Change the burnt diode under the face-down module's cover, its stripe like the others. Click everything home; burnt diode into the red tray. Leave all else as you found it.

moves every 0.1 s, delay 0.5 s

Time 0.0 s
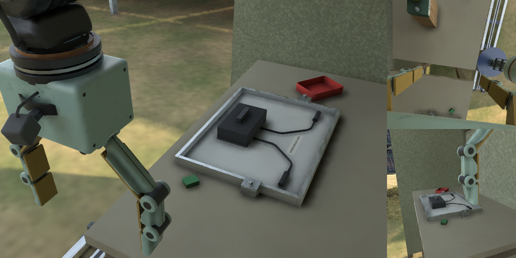C534 R466601342500600500412500547176e389440387

hold
B504500500
B515500500
B529500500
B542500500
B551499500
B555499500
B553500500
B547500500
B537500499
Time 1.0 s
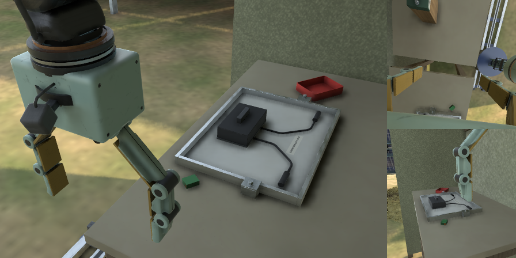C534 R470601349500600501412500548176e392440393

B524500499
hold
hold
hold
hold
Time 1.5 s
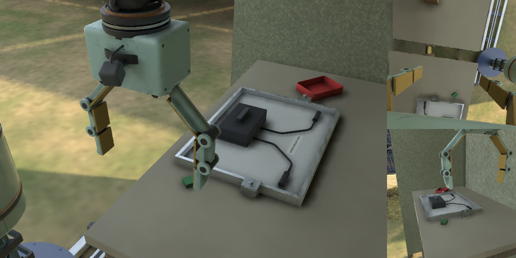C534 R484601373500600500412500547176e405440417

hold
hold
R506503512500500500460
R512506526500500500460
R519509541500500500460
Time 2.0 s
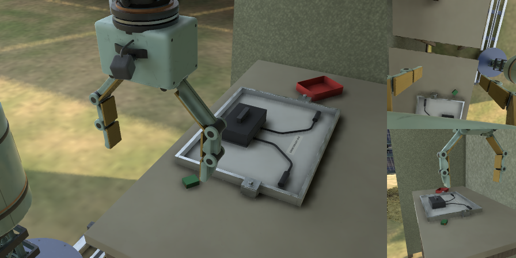C534 R485601376500600500412500548176e408440422

R524511551500500500460
R527513559500500500460
R528514562501500500460
R528514561501500499460
R529515561502500499460
R528514562502500499460
